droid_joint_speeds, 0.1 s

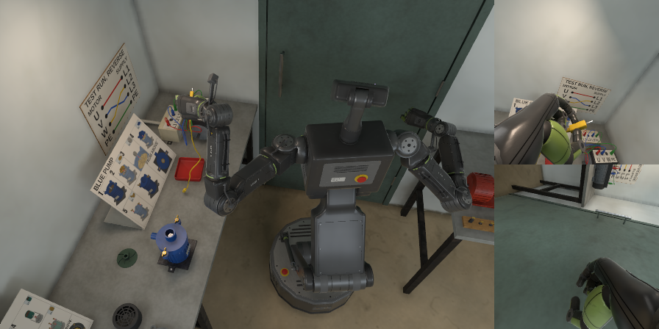R joints -42 40 51 131 89 -47 -101, 359 -423 966, 82 -31 -47, 35 94 0, 8, tips 17 31 106, 18 64 108, 7 43 74, -10 41 66, -22 39 59. L joints 89 133 -15 113 96 -95 89, 128 535 1367, 85 -2 -53, -6 -100 -5, 1, tips 18 -36 106, 19 -59 108, 6 -45 62, -10 -43 55, -22 -43 50. Torso joints 406. Base. Camera -823 371 2220, 61 -1 -80, -5 -100 -3

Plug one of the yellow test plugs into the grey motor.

[0.00, 0.00, 0.00, 0.00, 0.00, 0.00, 0.00, 0.92, 0.000, 0.000, 0.000, 0.000, 0.000, 0.000, 0.000, 0.000, 0.000, 0.000, 0.000, 0.000, 0.000, 0.000, 0.000, -0.02, -0.23, 0.25, -0.31, 0.28, 0.13, 0.00, 1.00, 0.000, 0.000, 0.000, 0.000, 0.000, 0.000, 0.000, 0.000, 0.000, 0.000, 0.000, 0.000, 0.000, 0.000, 0.000, 0.000, 0.000, 0.000, 0.00]
